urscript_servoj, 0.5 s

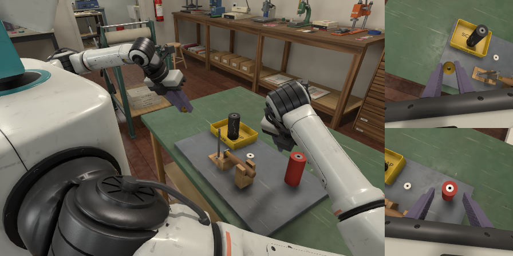R joints 56 52 -49 116 -132 89 52, 555 -266 147, 57 -2 -82, -5 -100 0, 70. L joints 83 40 -76 113 -117 84 81, 537 125 171, 49 -12 -86, 13 -97 20, 29. Torso joints 338. Base. Camera 15 -374 550, 62 56 -54, 65 -76 -4
servoj([0.9818, 0.9139, -0.8569, 2.0223, -2.2958, 1.5506, 0.9044]) # right
rq_move(115) # right
servoj([1.4508, 0.7061, -1.3238, 1.9637, -2.0357, 1.4715, 1.4053]) # left
rq_move(198) # left
set_torso([0.338])
set_base([0.000, 0.000, 0.0000])

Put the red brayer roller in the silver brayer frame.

servoj([0.9288, 0.8571, -0.9046, 1.8746, -2.3896, 1.4209, 0.8643]) # right
rq_move(255) # left
